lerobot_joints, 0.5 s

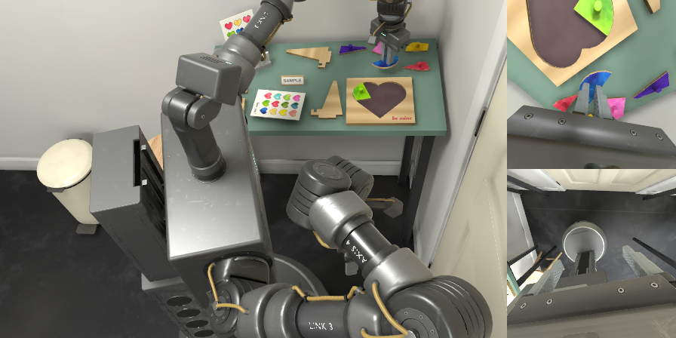R joints 131 27 -69 143 -77 52 -140, 276 -155 258, 0 0 -100, 0 -100 0, 110. L joints 114 47 -126 75 -77 20 -38, 569 487 59, 1 0 -100, -45 89 0, 11. Torso joints 597. Base. Camera 173 -572 1152, -4 57 -82, 98 -14 -15
{"right_j1.pos": 130.8, "right_j2.pos": 27.1, "right_j3.pos": -68.5, "right_j4.pos": 143.1, "right_j5.pos": -77.3, "right_j6.pos": 52.3, "right_j7.pos": -140.3, "right_grip.pos": 100, "left_j1.pos": 113.9, "left_j2.pos": 46.7, "left_j3.pos": -125.6, "left_j4.pos": 75.1, "left_j5.pos": -76.8, "left_j6.pos": 19.9, "left_j7.pos": -37.7, "left_grip.pos": 10, "t1.pos": 596.9, "forward.pos": 0.0, "left.pos": 0.0, "turn_left.pos": 0.0}

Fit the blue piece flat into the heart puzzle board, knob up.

{"right_j1.pos": 130.7, "right_j2.pos": 27.1, "right_j3.pos": -68.5, "right_j4.pos": 143.2, "right_j5.pos": -77.3, "right_j6.pos": 52.3, "right_j7.pos": -140.2, "right_grip.pos": 100, "left_j1.pos": 113.6, "left_j2.pos": 45.8, "left_j3.pos": -123.7, "left_j4.pos": 79.7, "left_j5.pos": -76.7, "left_j6.pos": 18.8, "left_j7.pos": 23.9, "left_grip.pos": 0, "t1.pos": 597.4, "forward.pos": 0.0, "left.pos": 0.0, "turn_left.pos": 0.0}
